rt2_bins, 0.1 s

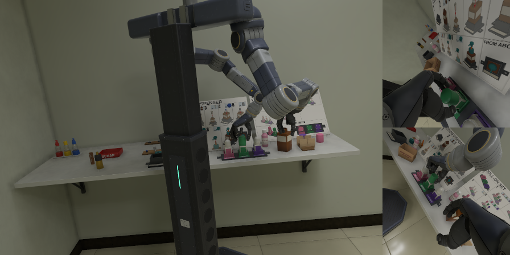R 304 -275 141, 0 0 -100, 49 87 0, 49, tips 15 15 124, 24 79 126, 7 79 125, -10 40 66, -22 39 59. L 299 -44 93, 1 0 -100, 34 -94 0, 46, tips 15 -16 124, 24 -77 125, 6 -77 125, -10 -41 62, -22 -40 56. Base. Camera -987 -716 532, 77 59 -24, 58 -80 -12

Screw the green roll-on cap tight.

0 128 128 128 128 128 128 124 128 128 128 128 128 128 128 128 128 128 128 128 128 128 128 128 128 128 128 128 149 130 128 128 128 128 128 128 128 128 128 128 128 128 128 128 128 128 128 128
